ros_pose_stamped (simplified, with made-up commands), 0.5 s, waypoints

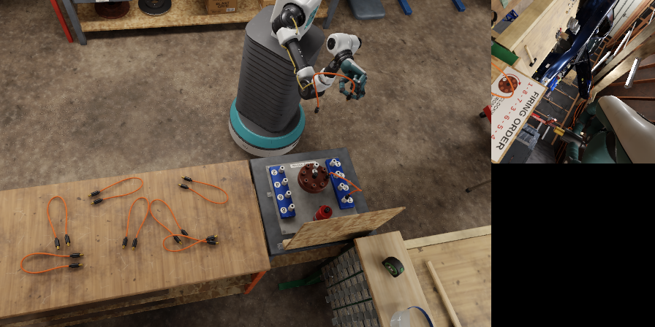R 485 -515 1343, 25 -95 -18, 97 26 -1, 2, tips 17 35 106, 18 60 108, 6 45 62, -10 43 56, -22 42 51. Base. Camera 554 -1465 2387, -18 42 -89, 82 57 10
pose: {position: {x: 0.4854, y: -0.5145, z: 1.3427}, orientation: {x: 0.465, y: 0.610, z: -0.394, w: 0.507}}
gripper: {position: 0.0022}
thumb: {thumb_x: 0.0174, thumb_y: 0.0352, thumb_z: 0.1056}
index: {index_x: 0.0184, index_y: 0.0596, index_z: 0.1079}
middle: {middle_x: 0.0065, middle_y: 0.0452, middle_z: 0.0624}
ring: {ring_x: -0.0100, ring_y: 0.0430, ring_z: 0.0558}
little: {little_x: -0.0218, little_y: 0.0416, little_z: 0.0507}
base: {forward: 0.0000, left: 0.0000, turn_left: 0.000}

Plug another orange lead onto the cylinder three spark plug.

pose: {position: {x: 0.4875, y: -0.5201, z: 1.3398}, orientation: {x: 0.464, y: 0.611, z: -0.393, w: 0.506}}
gripper: {position: 0.0000}
thumb: {thumb_x: 0.0203, thumb_y: 0.0612, thumb_z: 0.0885}
index: {index_x: 0.0264, index_y: 0.0276, index_z: 0.0770}
middle: {middle_x: 0.0065, middle_y: 0.0444, middle_z: 0.0630}
ring: {ring_x: -0.0103, ring_y: 0.0424, ring_z: 0.0561}
little: {little_x: -0.0213, little_y: 0.0412, little_z: 0.0515}
base: {forward: -0.0041, left: 0.0065, turn_left: 0.015}
